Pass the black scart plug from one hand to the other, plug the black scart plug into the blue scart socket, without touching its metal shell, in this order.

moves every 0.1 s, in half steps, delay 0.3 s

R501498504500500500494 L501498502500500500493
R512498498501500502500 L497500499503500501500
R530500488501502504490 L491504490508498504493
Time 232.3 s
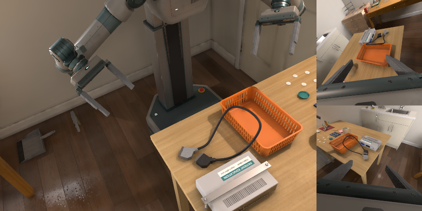C546 R441666417567562458441510420128e369679504 L583666459471559425423532555128e638682563

R559500474502502508500 L481512481513498506500
R586502461506504511494 L471518469518496509493
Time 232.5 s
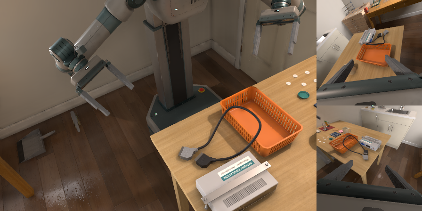C546 R441666417567562458441510420122e369679504 L583666459471559425423532555121e638682563

R607504453506504513500 L464522461523496512500
R616506450507504515494 L461522458525494511494
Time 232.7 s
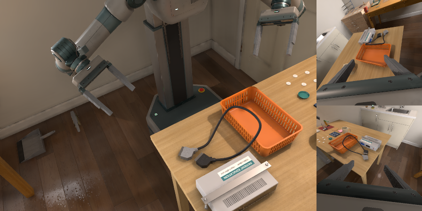C546 R443666416566563458440509420116e369678503 L582666458471561426422530555114e637682561

R605508455506504513500 L465518463525494511500
R587506463506504511500 L470516472520494508500
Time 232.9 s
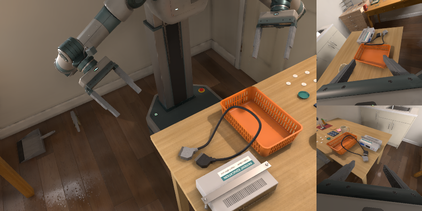C546 R450666413563566459439509421110e368674497 L579668456470564429421525556107e636682557

R570506471504504507500 L476512478517496507500
R562504476502504508495 L477510480515496506493
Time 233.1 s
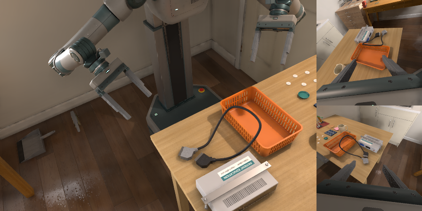C546 R460667408560569460438508422104e368666489 L576670452469568433419518556101e633681551

R557508475502504508500e533468434 L481510479513496506500
R555510474502504508500e558518433 L481510479512496505500
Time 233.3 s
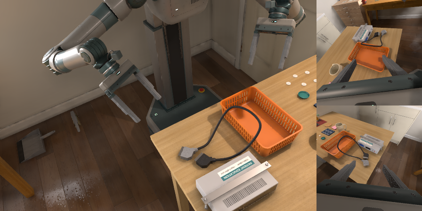C546 R467668405557572461437508423104e368657480 L574672449468571437418513556101e631680546

R557512475504502507500e581558432 L483510480512496505500
R562510476504502507494e596576433 L479510482514496504493
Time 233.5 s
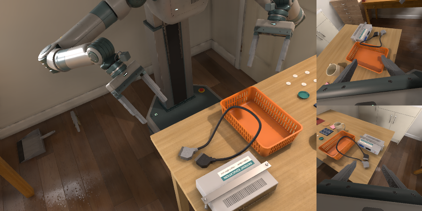C546 R472669403555574461436507423099e369650475 L572673447467573440417509556094e629679542

R572518470505502509500e615574427 L476514476516496505500
R587528463506504513494e631564419 L469516468520494508493
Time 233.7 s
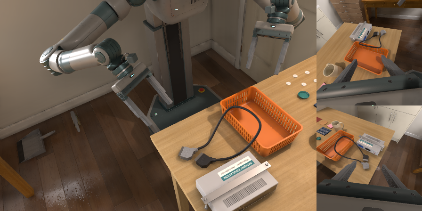C546 R477670401553575461435506424099e372649470 L570674445467574442417506555094e628679540

R598544458507506516500 L465518463524492509500
R602558456509506520500 L462520460526492508500
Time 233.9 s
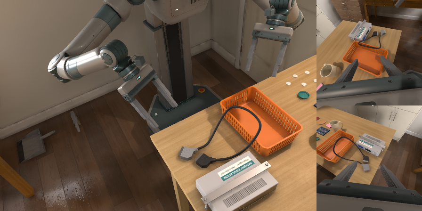C546 R481671398551577462435506425093e379655464 L569675443467576445416503554087e626678537

R593576461509508522500 L462522460528490508500
R578590468509508522500 L462520460527490506500
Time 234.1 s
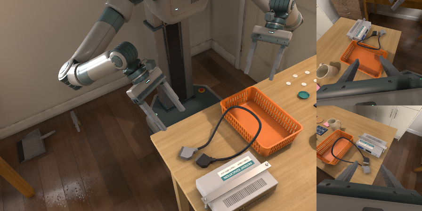C546 R488674395548580463434505425087e389661458 L566676440466579449415497553080e624677533

R556596480506506517500 L462518462525490505500
R538596488504504511500 L466516467520492504500
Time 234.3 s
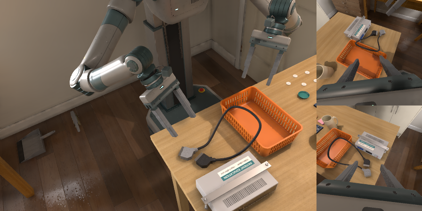C546 R497679391542583465432504427087e401665452 L563678437465582454414491551080e620676528

R521582493 L472512473516494503500
R510566499 L479508482513494502500
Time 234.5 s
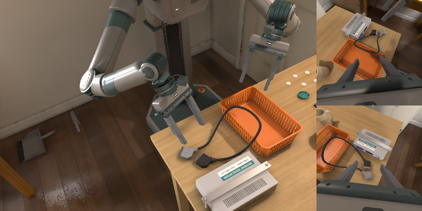C546 R503687388536587466430501428087e411667448 L560680433464584460413485547080e616674523

R504542501 L488504489509496501500
L494502496
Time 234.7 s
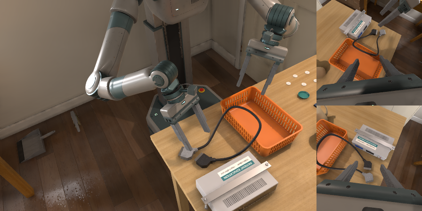C546 R506695387533588467430500429087e416670447 L557682430464586464412482544080e613672519

R501506502
hold
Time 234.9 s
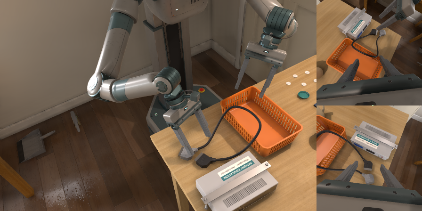C546 R507701387533589467429500429087e417672448 L555683428464587467412479542080e610670516

hold
hold
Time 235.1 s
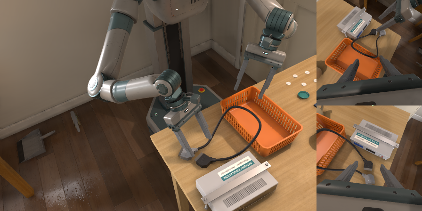C546 R507702387533589467429500429087e417673449 L555683428464588468412479541080e609670515

hold
R501496502501500502500
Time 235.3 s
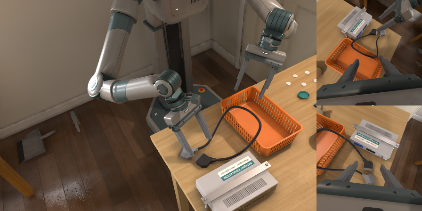C546 R507703387533589467429500429087e417674449 L555683428464588468411479541080e609669515

R501494504 L502496506
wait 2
R501496504
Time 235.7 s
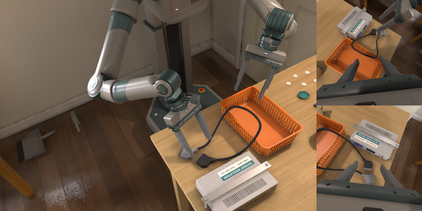C546 R507703387533589467429500429087e417674449 L555683428464588468411479541080e609669515

hold
hold
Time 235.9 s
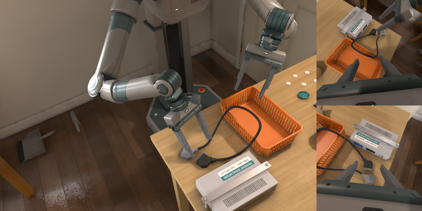C546 R507702387532589467429499429087e417673449 L555683428464588468411479541080e609669515

R503508501500500500485
R504520501500500500476
R506540498
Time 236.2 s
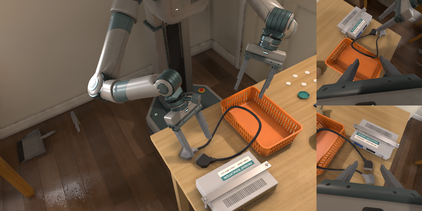C546 R507702387532589467429499429087e417673449 L555683428464588468411479541080e609669515

R507554496497500499496
R507564496
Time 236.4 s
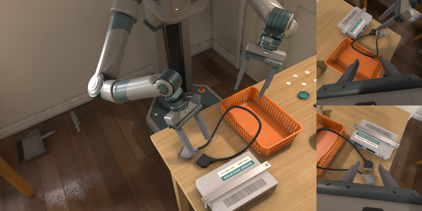C546 R507703387532589467429499429063e417673449 L555683428464588468411479541080e609669515

R508564498
R506560498
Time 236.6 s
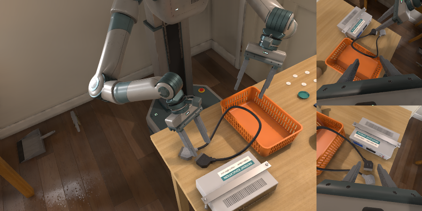C546 R508706386532589467429500429059e417674449 L555683428464588468411479541080e609669515

R504552501
R500540500
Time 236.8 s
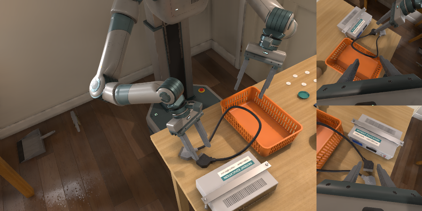C546 R508712386533589467430499429059e417677451 L555683428464588468411479541080e609669515

R501530502
hold
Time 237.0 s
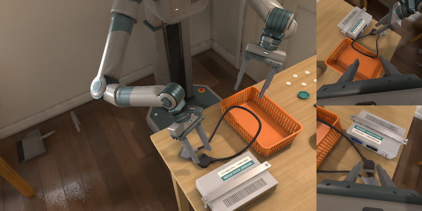C546 R509717385533589467430499429059e418679452 L555683428464588468411479541080e609669515

hold
R501500502
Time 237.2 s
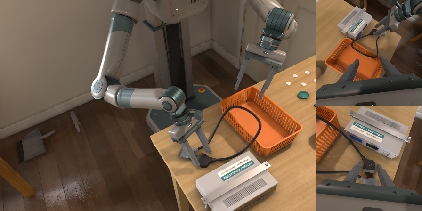C546 R509720385533589467429499429059e418680453 L555683428464588468411479541080e609669515

hold
hold
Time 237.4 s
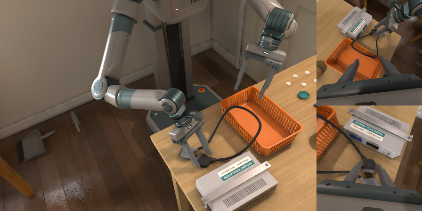C546 R509722385533588467430499429059e417681454 L555683428464588468411479541080e609669515

hold
R501498502500502500460
R501498502500502500460
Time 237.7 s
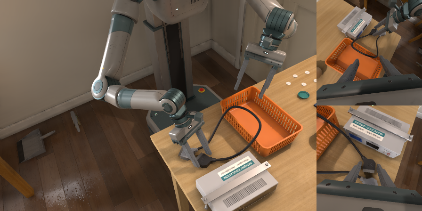C546 R509722385533588467429499429059e417681454 L555683428464588468411479541080e609669515

R501498504500500500460
R501498504500500500490
R501498504500500500490
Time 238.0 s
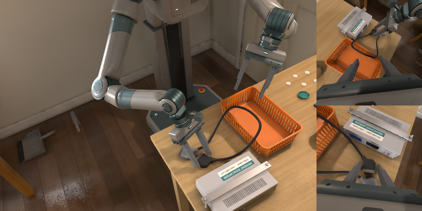C546 R509722385533588467429499429054e417681454 L555683428464588468411479541080e609669515

R501498502500500500490
hold
hold
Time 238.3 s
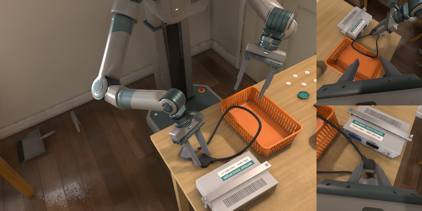C546 R509722385532588466429499430046e418681454 L555683428464588468411479541080e609669515

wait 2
R501476504e509500495
R504454505500496500500
R511430509498478501500
R519420513496456501500
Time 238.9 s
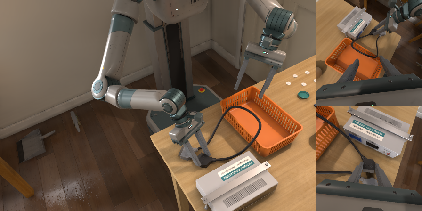C546 R509722385532588467429499429046e418681454 L555683428464588468411479541080e609669515

R527424519492434501500
R530436522489420499500 L498498501500500500490
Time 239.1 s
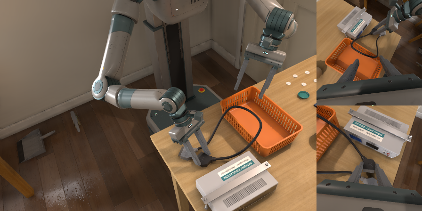C546 R509720385533588467429499429046e418681453 L555683428464588468411479541080e609670515

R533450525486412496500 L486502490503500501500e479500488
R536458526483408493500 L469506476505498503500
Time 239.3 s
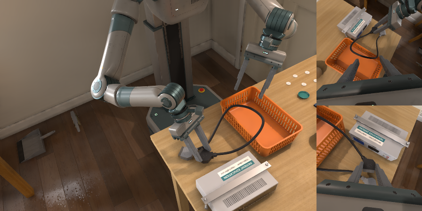C546 R510714386535588469436498423046e418678451 L555683428464588468411479541080e609670515

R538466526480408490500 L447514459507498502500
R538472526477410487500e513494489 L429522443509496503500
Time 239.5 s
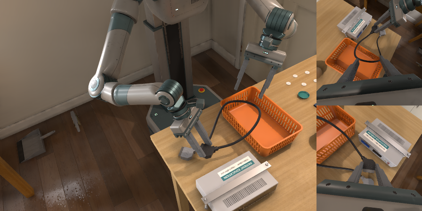C546 R512710387539588473449497414046e417674449 L555683428464588468411479541080e609670515

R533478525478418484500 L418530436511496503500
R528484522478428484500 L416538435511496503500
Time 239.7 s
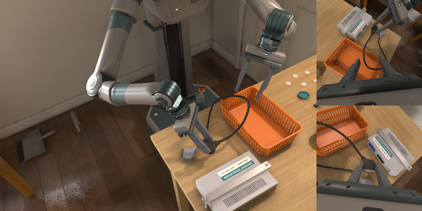C546 R515705389547586483478492403046e416671448 L553683426463588469412477541070e607669513

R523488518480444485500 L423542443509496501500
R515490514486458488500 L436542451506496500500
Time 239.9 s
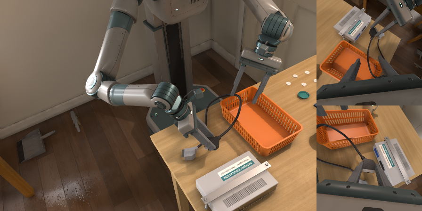C546 R518703391554584491504487401046e416670447 L548685422463588471411476540070e602668509

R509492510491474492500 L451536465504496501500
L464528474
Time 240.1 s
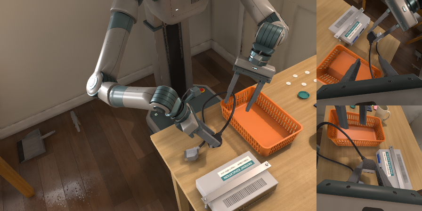C546 R521702393559581498524480405046e417670446 L541688416462589474411473538070e595665504

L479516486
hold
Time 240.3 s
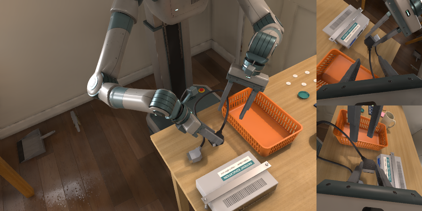C546 R522701394562578502536474410046e418670446 L535692411462590477411472536070e589664501

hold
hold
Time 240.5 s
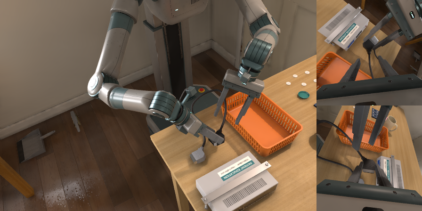C546 R523701394563578504540472413046e418670446 L532695409462590477411471535070e585663500

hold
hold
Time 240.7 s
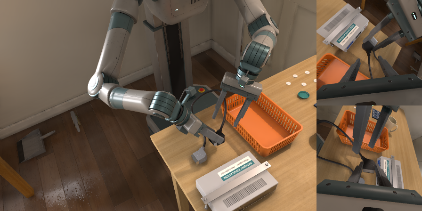C546 R523701394563577505540472413046e419670446 L531696408462590477411471535070e584662499

hold
hold
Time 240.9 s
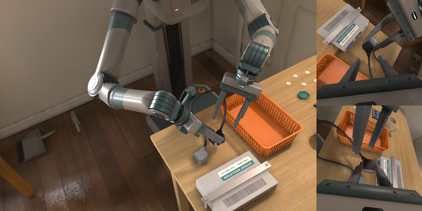C546 R523701395563577505540472413046e419670446 L530696408462590477411471535070e584663499

hold
L499504503499502504461
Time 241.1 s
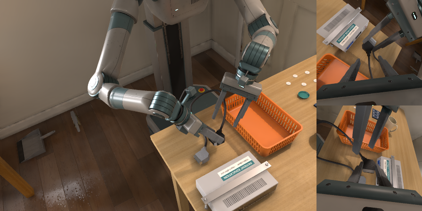C546 R523701395563577505540472413046e418670446 L530696408462590477411471535070e584663499

L497512499498502507500
L494526496495504512500
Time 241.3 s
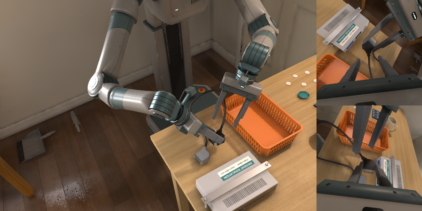C546 R523701394563577505540472413046e418670446 L530696408462590477411471535070e584663499

L489536493493506517500e490532514
L485540494493506517500
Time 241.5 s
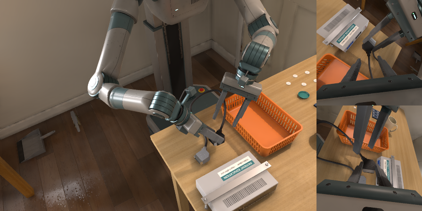C546 R523701394563577505540472413046e418670446 L530696408462590477411471535049e584663499

L483536493495506516500
L484528495495504512500
